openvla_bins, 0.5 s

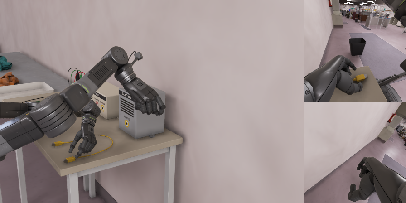R -6 44 1199, 14 86 49, 80 20 -57, 29, tips 15 16 107, 16 78 107, 7 44 74, -10 40 66, -22 39 59. L -331 218 1486, -54 83 -14, -60 -26 76, 28, tips 15 -17 125, 15 -77 125, 6 -44 75, -10 -41 66, -21 -39 60. Base. Camera 702, 2 -95 -31

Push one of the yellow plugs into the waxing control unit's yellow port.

128 128 128 128 128 128 79 128 128 128 128 128 128 128 128 128 128 128 128 128 128 128 122 143 128 128 130 129 42 128 123 128 128 134 128 128 128 128 128 128 128 128 128 128 128 128 128
